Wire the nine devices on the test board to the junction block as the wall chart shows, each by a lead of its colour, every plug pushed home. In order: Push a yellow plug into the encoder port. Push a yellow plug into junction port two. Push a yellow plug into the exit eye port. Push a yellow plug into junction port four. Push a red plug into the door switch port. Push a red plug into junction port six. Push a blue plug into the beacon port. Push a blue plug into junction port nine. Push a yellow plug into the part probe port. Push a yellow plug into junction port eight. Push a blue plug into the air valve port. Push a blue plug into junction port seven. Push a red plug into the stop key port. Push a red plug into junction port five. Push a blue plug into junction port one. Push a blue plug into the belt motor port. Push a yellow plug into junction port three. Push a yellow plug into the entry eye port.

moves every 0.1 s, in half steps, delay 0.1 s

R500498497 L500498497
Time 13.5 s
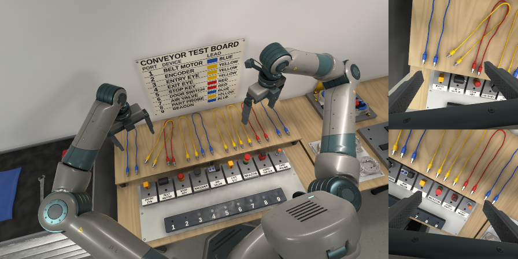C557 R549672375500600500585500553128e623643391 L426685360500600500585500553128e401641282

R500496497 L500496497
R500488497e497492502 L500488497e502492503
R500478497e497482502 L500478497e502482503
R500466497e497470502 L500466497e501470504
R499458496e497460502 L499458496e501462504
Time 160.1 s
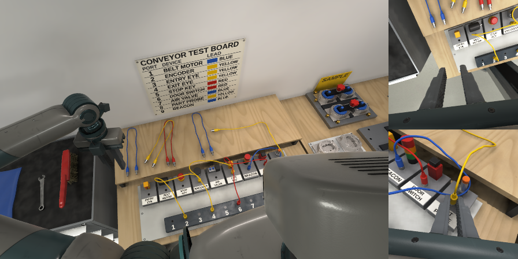C557 R587740355448564556574501568013e681636301 L418668323501599484600500504030e364585269

hold
hold
R500498497500500500500
hold
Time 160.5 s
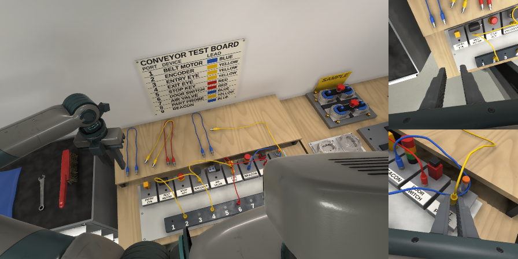C557 R587740355448564556574501568013e681636301 L418668323501599484600500504030e364585269

hold
hold
R500498497500500500514
R500498497500500500510
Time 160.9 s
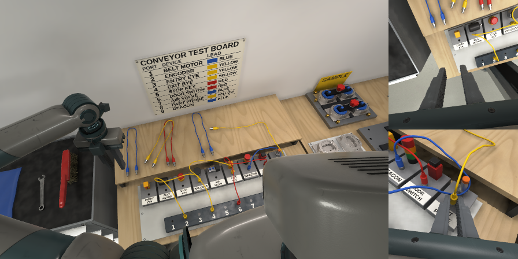C557 R587740355448565556574501568014e681636301 L418668323501599484600500504030e364585269

hold
hold
R500496497501502502500
R502480496504514502500
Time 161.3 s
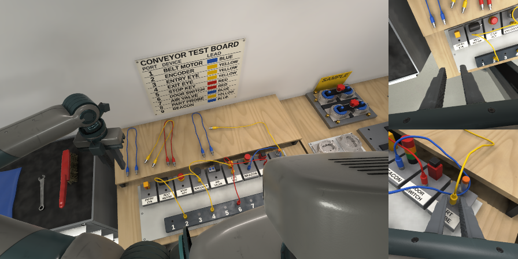C557 R587739355448564556574501567023e681636301 L418668323501599484600500504030e364585269

R504462495508528504500
R505448494507542503500
R507442495507550503507
R500436510506556501500
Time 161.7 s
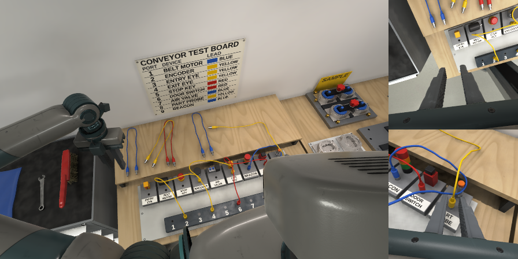C557 R588733354458562566584500554023e681637299 L418668323500599484600500504030e364585269

R493434525507560503500
R484432543504562502500
R477438555501564502500e432600550
R470448562494562499500
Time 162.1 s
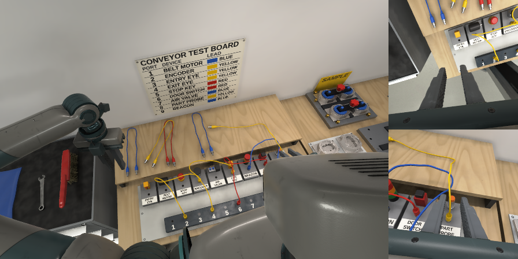C557 R587722359483559579598500521030e677646301 L418668323501599484600500504030e364585270

R464460560489562498500
R455472554481560501500
R448482548473558504500
R440490544469554507500e360576590
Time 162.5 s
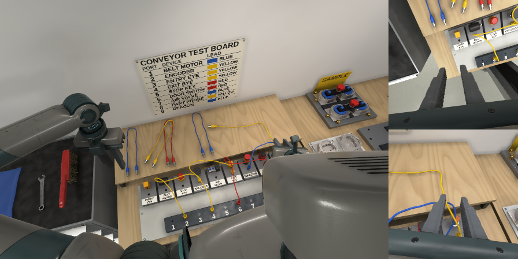C557 R580716370512566575599501484030e660665313 L418668323500599484600500504030e364585270

R435494540464550511500e363554591
R431500534464546515500e381508605
R431502531464544518500e404468614
R430504529465542520500e415460598
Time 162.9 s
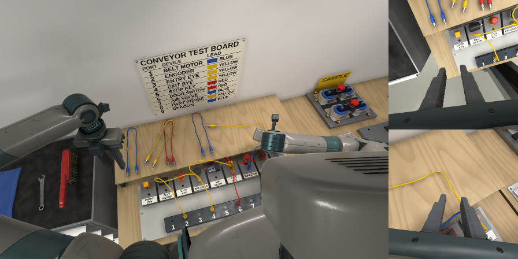C557 R569715377526581553589501455030e637675329 L418668323501599484600500504030e364585269

R428506526463542524500e422472574
R421510523462542529500e431478558
R418510523464542532500e442472553
R417510524466540536500e456466548
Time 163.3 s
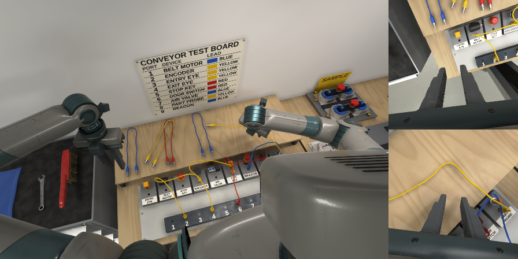C557 R554717382522595524573500431030e620668346 L418668323501599484600500504030e364585269

R417510524469540539500e465464541
R417508524471540539500e474468533
R420508525473540541500e477486519 L503498498
R421506523477540543500
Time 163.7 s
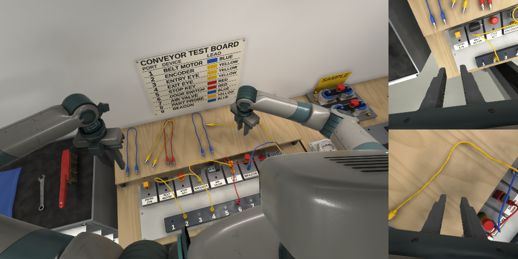C557 R539719387504600502553500415030e614662352 L418668323501599484600500504030e364585269

R423506522479542544500
R430504522484540543500
R436502523488538542500
R445502519490532538500e491542470
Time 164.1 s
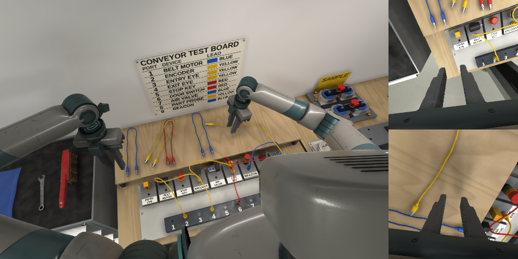C557 R526720391478597493531500405030e612667350 L418668323501599484600500504030e364585269

R457500515493528532500
R475500510496518522500
R489498505
hold
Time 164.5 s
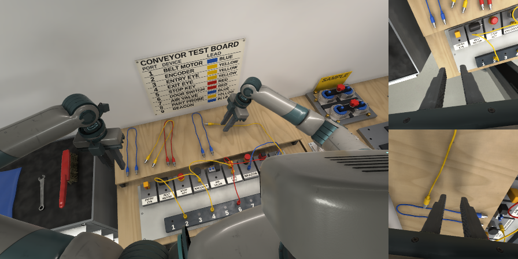C557 R520720394462592493519500402030e611672346 L418668323501599484600500504030e364585269

hold
hold
hold
hold
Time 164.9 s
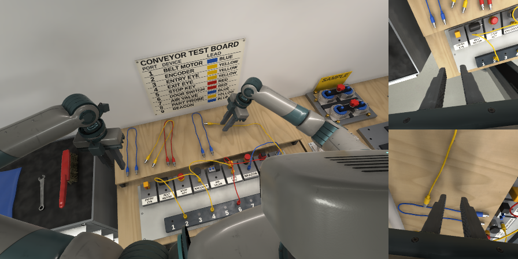C557 R519720394462592493519500402030e611672346 L418668323501599484600500504030e364585269

hold
hold
hold
hold
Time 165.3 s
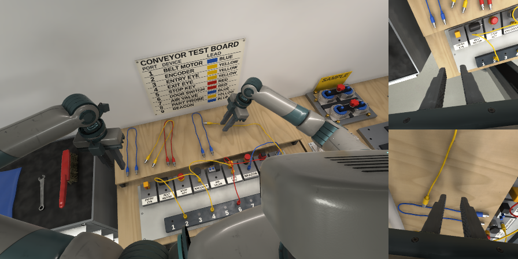C557 R519720394462592493519500402030e611672346 L418668323501599484600500504030e364585269

hold
hold
hold
hold
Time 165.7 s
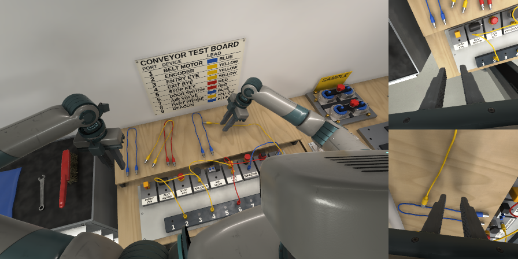C557 R519720394462592493519500402030e611672346 L418668323501599484600500504030e364585269

hold
hold
hold
hold
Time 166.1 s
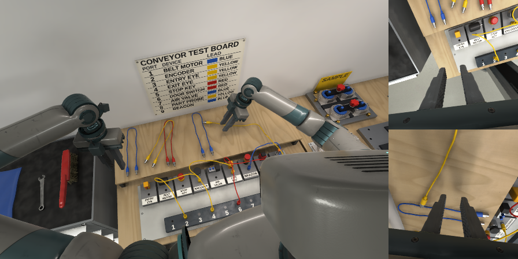C557 R519720394462592493519500402030e611672346 L418668323501599484600500504030e364585269

hold
hold
R480504517500514503500
R459510536499528508500
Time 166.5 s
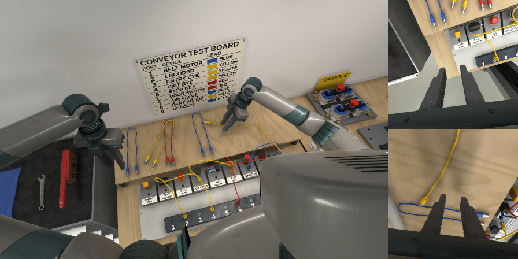C557 R519720394462592493518500402030e611672346 L418668323501599484600500504030e364585269

R443518547498538511500
R441524551501540512500
R442526550501538512500
R447526549504536512500
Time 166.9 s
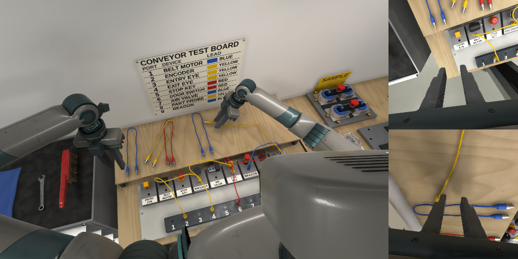C557 R508724403455589502494500400030e602676345 L418668323501599484600500504030e364585269

R455528541502532510500
R464532532503526508500
R478528520503518505500
R491520511
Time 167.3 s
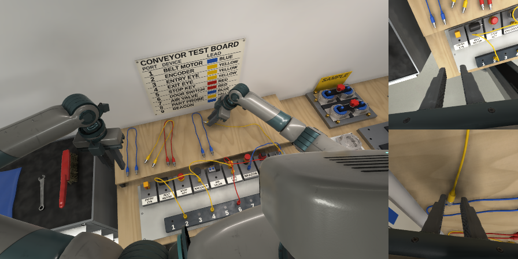C557 R501730410452587510478500402030e595679344 L418668323501599484600500504030e364585269

R500510503
hold
hold
R503498498500500500470
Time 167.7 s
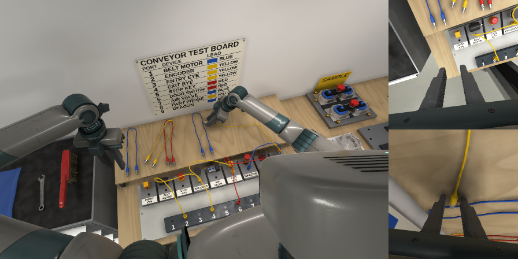C557 R501731410452587512477501403030e595680343 L418668323501599484600500504030e364585269

hold
hold
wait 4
R502498499e485508493
Re475518486
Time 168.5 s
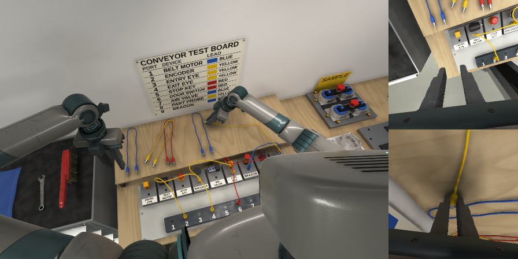C557 R501731410452587512477501403013e594681343 L418668323501599484600500504030e364585269

R503498498500498500500e470520482
R505486497499490496500e472500502
R505470494496478488500
R511454492498466480500
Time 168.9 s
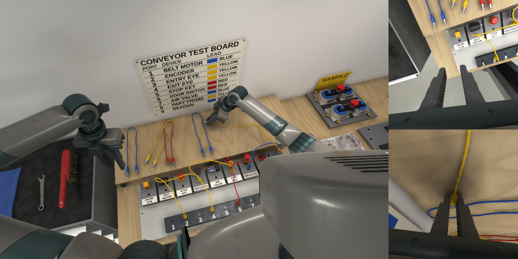C557 R501731410452587511479500402013e591683340 L418668323501599484600500504030e364585269

R520442486498456472500
R528436481500450468500e483428566
R533432477500448466500e487422565
R539432475503448466500e491426557
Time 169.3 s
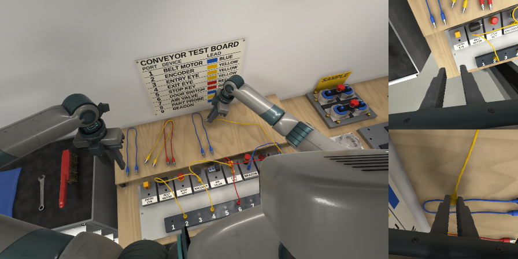C557 R503722408464593500502501400013e588674349 L418668323501599484600500504030e364585269

R545434473506448467500
R550440470509448464500
R550448467512448465500e507444534
R551460462515448465500e515452529
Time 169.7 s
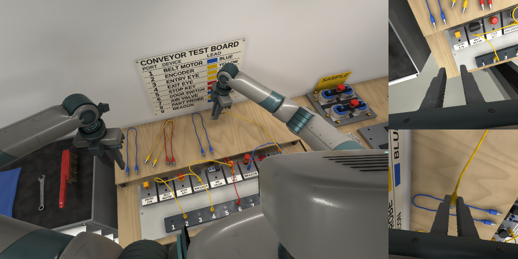C557 R511710403488599496537501407013e589661359 L418668323501599484600500504030e364585269

R553470458517448469500
R557482453518448470500
R557490448521450471500
R557502445525450473500
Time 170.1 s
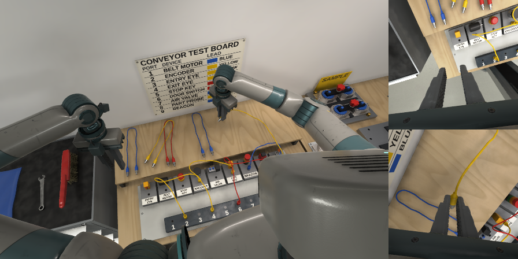C557 R519706398504600505561501421013e593656361 L418668323501599484600500504030e364585269

R554508441528450473500
R554514438530450477500
R552518435531452478500
R551520433533452482500e552506483
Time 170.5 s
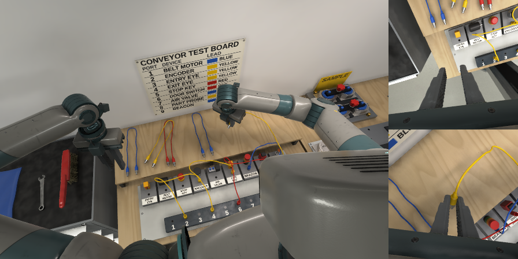C557 R528707388516595525583501444013e601657360 L418668323501599484600500504030e364585269

R550522428535452483500e548508481
R547522424539454485500e548512478
R543524419540456487500e543522475
R541522415542456490500e538526471
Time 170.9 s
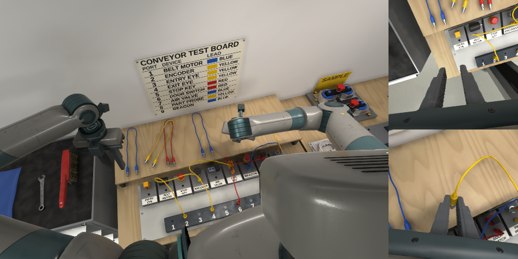C557 R537711374514584553596501473013e612660355 L418668323501599484600500504030e364585269

R539520412543458492500e536534465
R532514417539464497500e546566434
R526510426534472500500e554586406
R525506431532478500500e553582405
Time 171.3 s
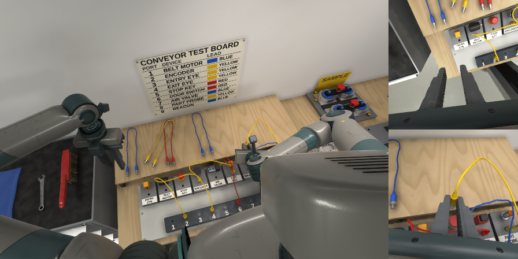C557 R542714361503569572600500496013e617665349 L418668323501599484600500504030e364585269

R528502422533482502500e549574400
R533502404536486502500e549574388
R537508389531492503500e549576368
R541514381528496502500e547572357
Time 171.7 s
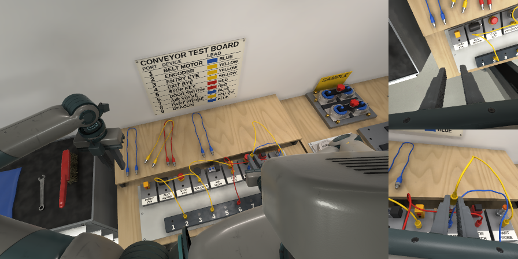C557 R547715347493555583600500508013e626680331 L418668323501599484600500504030e364585269

R541526384518502502500e549562346
R540542386510506500500e549552339
R536558402501510502500e545538344
R531570415496510501500e536524360
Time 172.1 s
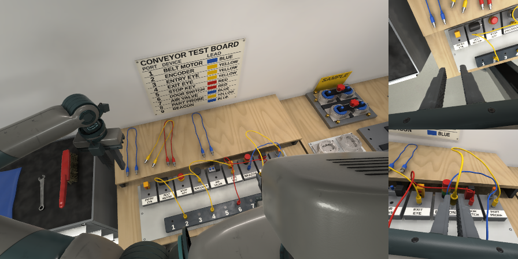C557 R554721325493544589600500507013e636693298 L418668323501599484600500504030e364585269

R525572434493510500500e527514386
R519568450490508500500e519508409
R513548469492506499500e510504442
R507526483
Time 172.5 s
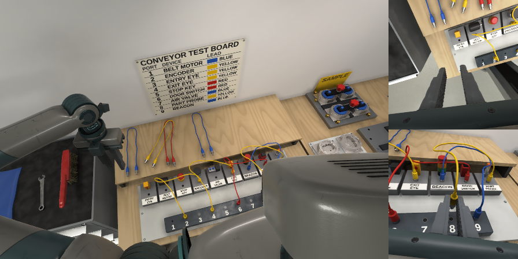C557 R558733314499548588600500501013e640695280 L418668323501599484600500504030e364585270

hold
R503502498498500501500
hold
hold
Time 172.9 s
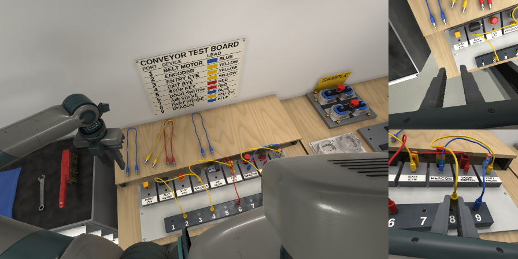C557 R559735313499549587600500501013e640695279 L418668323501599484600500504030e364585270

R502498499
hold
hold
hold
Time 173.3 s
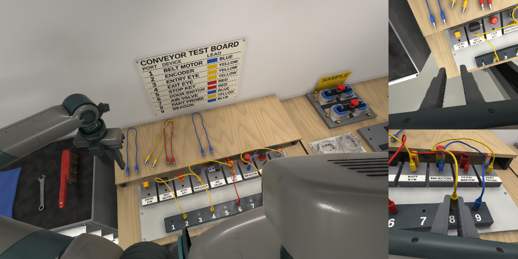C557 R559735313499550587600500501013e640695279 L418668323501599484600500504030e364585270

hold
hold
R500500497
R500504497e500502490
